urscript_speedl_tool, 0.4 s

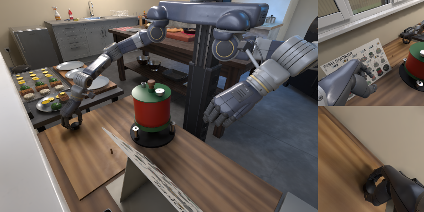R -432 555 646, 0 100 0, -62 0 -79, 28, tips 15 23 124, 24 67 125, 6 65 125, -10 40 66, -22 39 60. L 156 300 383, -19 93 32, 86 0 51, 10, tips 15 -29 125, 16 -65 126, 6 -43 74, -10 -40 66, -22 -39 60. Base. Camera 582, 0 56 83, 100 0 0

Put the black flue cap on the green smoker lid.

speedl(in_tool([0.001, 0.000, -0.013, 0.00, 0.00, 0.00]), a=5) # right
rq_move(228) # right
set_thumb([0.002, 0.029, -0.008]) # right
set_index([0.000, -0.018, -0.004]) # right
set_middle([0.000, -0.016, -0.006]) # right
set_ring([0.000, 0.000, -0.011]) # right
set_little([0.004, 0.003, -0.011]) # right
speedl(in_tool([0.000, 0.000, 0.000, 0.00, 0.00, 0.00]), a=5) # left
rq_move(226) # left
set_thumb([0.000, 0.000, 0.000]) # left
set_index([0.000, 0.000, 0.000]) # left
set_middle([0.000, 0.000, 0.000]) # left
set_ring([0.000, 0.000, 0.000]) # left
set_little([0.000, 0.000, 0.000]) # left
set_base([0.000, 0.000, 0.000])
